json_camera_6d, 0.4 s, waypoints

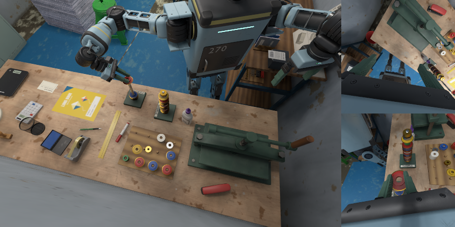R -227 -184 875, 72 32 61, -3 90 -43, 28. L 421 -121 588, 1 42 91, -98 19 -7, 110. Base. Camera 985, -1 -42 -91
{"right": {"position": [-0.227, -0.184, 0.875], "rotation": [0.692, -0.294, -0.660, -0.030, 0.901, -0.433], "gripper": 0.028}, "left": {"position": [0.421, -0.121, 0.588], "rotation": [0.202, 0.885, -0.418, -0.979, 0.189, -0.073], "gripper": 0.110}, "base": [0.000, 0.000, 0.000]}

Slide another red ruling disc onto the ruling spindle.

{"right": {"position": [-0.241, -0.212, 0.889], "rotation": [0.693, -0.294, -0.659, -0.028, 0.902, -0.431], "gripper": 0.020}, "left": {"position": [0.421, -0.120, 0.589], "rotation": [0.203, 0.886, -0.417, -0.979, 0.190, -0.073], "gripper": 0.110}, "base": [0.000, 0.000, 0.001]}
